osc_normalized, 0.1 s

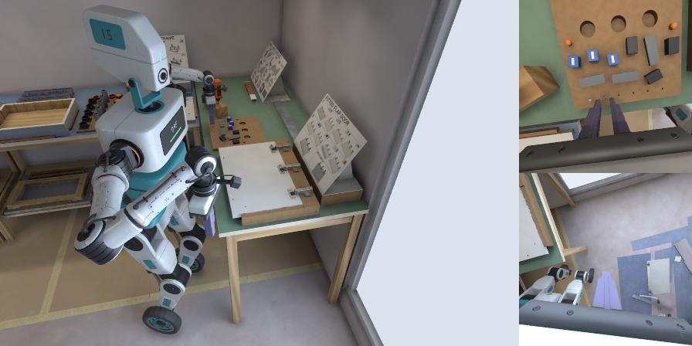R 379 -340 279, 0 0 -100, 0 -100 0, 0. L 63 627 50, 0 0 -100, 40 -92 0, 21. Base. Camera 636 -933 1028, -14 76 -64, 98 19 1

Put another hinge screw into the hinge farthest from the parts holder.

[0.000, 0.000, 0.000, 0.000, 0.000, 0.000, 1.00, -0.007, 0.003, -0.038, 0.000, 0.000, 0.000, 0.67, 0.000, 0.000, 0.000]
